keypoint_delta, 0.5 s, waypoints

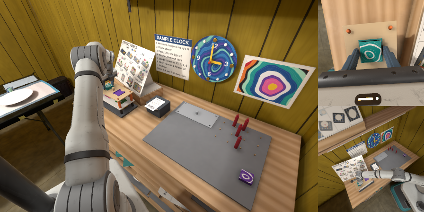R -361 514 875, -26 94 21, 63 0 78, 57. Camera 660, -2 63 78, 100 4 0

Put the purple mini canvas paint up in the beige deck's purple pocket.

R549463464500502480498501506
